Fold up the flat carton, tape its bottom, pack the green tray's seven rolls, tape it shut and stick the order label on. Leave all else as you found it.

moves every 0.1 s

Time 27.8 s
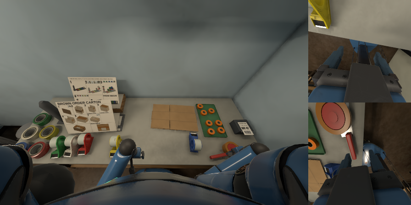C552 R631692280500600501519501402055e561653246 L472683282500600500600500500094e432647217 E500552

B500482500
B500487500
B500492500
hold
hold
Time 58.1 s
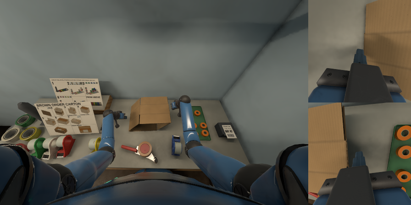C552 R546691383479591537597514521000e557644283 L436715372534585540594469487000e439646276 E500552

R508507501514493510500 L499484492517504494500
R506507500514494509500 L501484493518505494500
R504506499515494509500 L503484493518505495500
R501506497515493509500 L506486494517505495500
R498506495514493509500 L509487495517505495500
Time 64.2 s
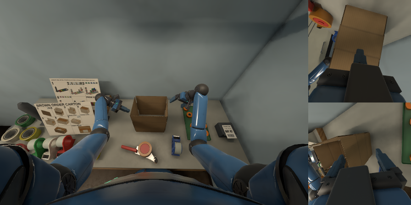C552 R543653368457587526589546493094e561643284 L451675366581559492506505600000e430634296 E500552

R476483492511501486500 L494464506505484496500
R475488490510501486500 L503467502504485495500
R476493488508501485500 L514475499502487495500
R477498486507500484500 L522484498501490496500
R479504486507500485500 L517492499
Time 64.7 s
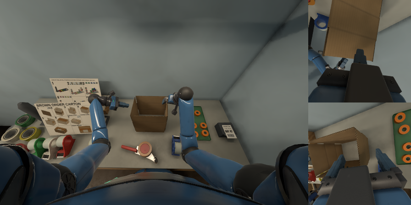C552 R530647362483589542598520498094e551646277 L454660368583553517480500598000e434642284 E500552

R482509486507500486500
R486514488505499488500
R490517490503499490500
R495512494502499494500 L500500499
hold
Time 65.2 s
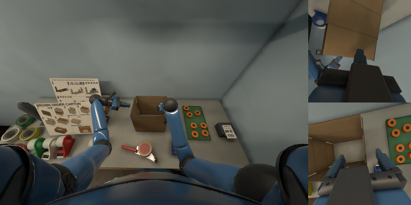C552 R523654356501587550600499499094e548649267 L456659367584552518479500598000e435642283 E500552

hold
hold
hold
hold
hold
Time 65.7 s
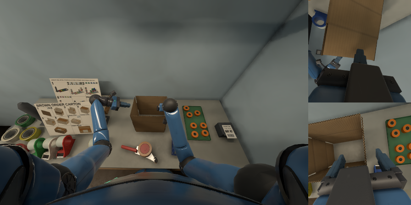C552 R523654356501587550600499500094e547649266 L456660367584552517480500598000e434642283 E500552

L499500500
hold
hold
hold
R490500502500501501500 L507500503
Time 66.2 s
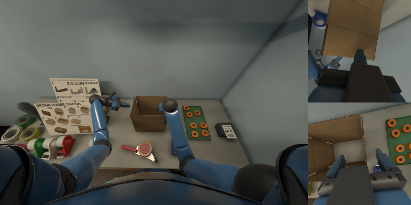C552 R523654356501587550600500499094e547649267 L456660368584552518479500598000e434642283 E500552

R480501504 L513500505500501500500
R477501504499501500500 L517500505500502501500
R479501503498501500500 L517500504500501502500
R486500501 L511500502
R495500500
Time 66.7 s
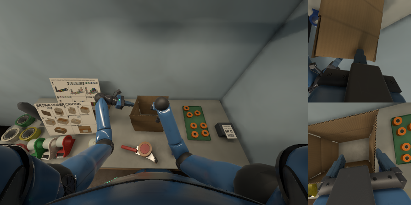C552 R513654357501588548600500498094e543648270 L463660369583553516481500598000e437642284 E500552

hold
hold
hold
hold
hold
L501499500
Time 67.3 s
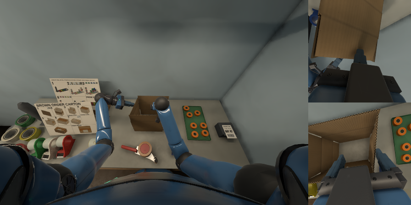C552 R513654358501588548600500498094e543648270 L463660369583553516481500598000e437642284 E500552

hold
hold
hold
R489504500497500500500 L512505500499502503500
R478508500495500500500 L523510500499503506500
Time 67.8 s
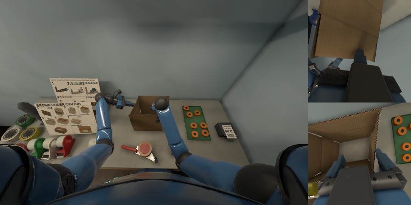C552 R513655358501588548600500498094e542647272 L464660370583554516481500598000e438642285 E500552

R475512501495500501500 L525514500499503507500
R476515502495499501500 L523519500499503507500
R478518502494499501500 L519522500499503508500
R480521502494500501500 L516525500498503508500
R483524502492500501500 L512523500498503506500
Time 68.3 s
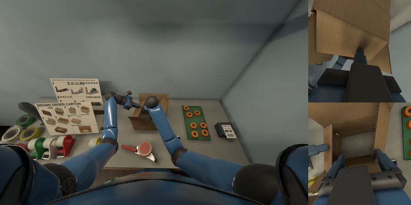C552 R500663359502593538600499497094e536645277 L475667370575565510488499599000e443642287 E500552

R484525503490499502500 L508521501498502504500
R487526503489499502500 L505517501
R491527504489500502500 L504514501
R493528503490500503500 L502512501499500501500
R494531503492499504500 L500506502
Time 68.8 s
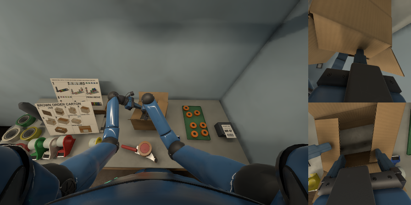C552 R495670360503598522600498497092e532641284 L476670371573568509490498599000e443642289 E500552

R494531503495499503500 L495495503498501501500
R495530503 L489483505
R498524504498499504500 L486472511498499500500
L489464514499498499500
L495460515500497499500
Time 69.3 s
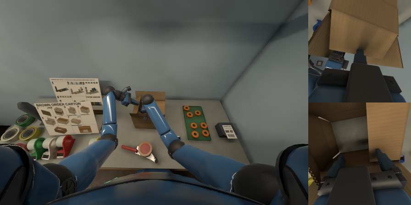C552 R495677358502599516600498497094e534640282 L472660371572569508489500599000e442639291 E500552

L500461516500497499500
L502469520
L503479526
L503491532500502500500
L504500534500503501500
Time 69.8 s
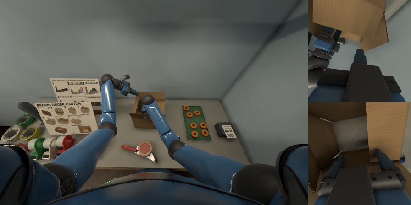C552 R494677359501599517600500498094e534641283 L472644386573568509488500599000e440628306 E500552

L506507528500504503500
L508513519500505503500
L509519509500505503500
L508522502501505503500
L506515499501503502500
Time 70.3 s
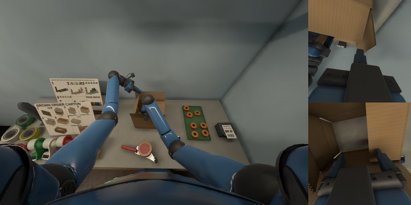C552 R494677358501599517600500497094e533641282 L476652394570571502497500600000e442619314 E500552

hold
hold
hold
R502490500506500500500 L497490497500500499500
R505478500512501500500 L493481493500499498500
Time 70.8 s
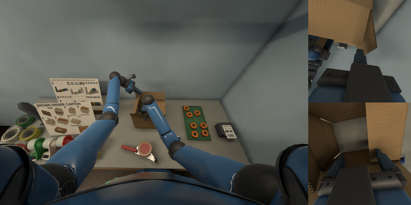C552 R495675358501598520600500498094e534641281 L476652393570571502498500600000e443620313 E500552

R510474499515501500500 L486482488500498496500
R513474498514500500500 L480487484500498494500
R516476499511500500500 L473495482500498494500
R519479501508501500500 L469503482501497494500
R520481506506500500500 L470513482501496493500
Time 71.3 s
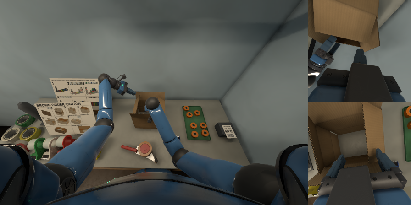C552 R501663358501591541600501497094e538646274 L466646387575565505494499600000e436627306 E500552

R519482512504500499500 L476521483500495493500
R518483515502500499500 L488528485500495494500
R516484516502500500500 L500529488500496494500
R510490510 L504519492
L502506497
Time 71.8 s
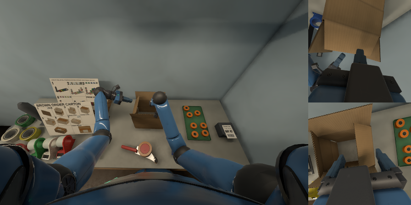C552 R511654365501589546600501497094e540645277 L459659378582556512485500599000e434635295 E500552

hold
hold
hold
hold
R490503501499500500500 L511505500500500501500
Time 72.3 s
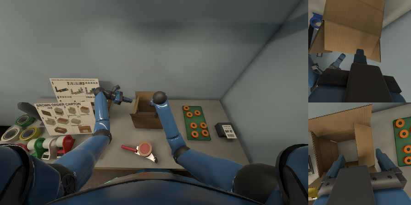C552 R511654365501589546600500497094e540645277 L459659378582556512485500599000e434635295 E500552

R480507502498500500500 L522509499500500502500
R476511502497500500500 L525512499499501503500
R477514501496500500500 L522513500499501504500
R478516501495500500500 L519515499500502506500
R480519501495500500500 L515517499500503507500
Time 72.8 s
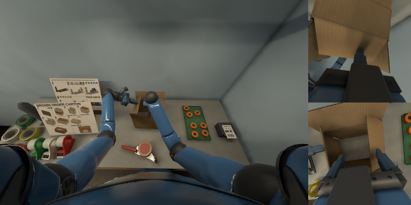C552 R499661366502592540600500497094e535642281 L470666378578562510487500599000e439637294 E500552

R483521501493500500500 L512517499499503506500
R487522501490500501500 L508517500499503505500
R490521501489500501500 L505513500499502504500
R493521501490500501500 L503508501
R495521501491500501500
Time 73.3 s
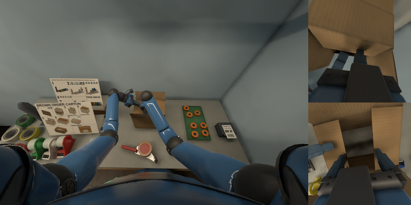C552 R492672366501597524600499496094e531638287 L474672378573568506492500600000e442637295 E500552

R497519501493500501500
R499513500 L500500500
R500506500499500500500
hold
hold
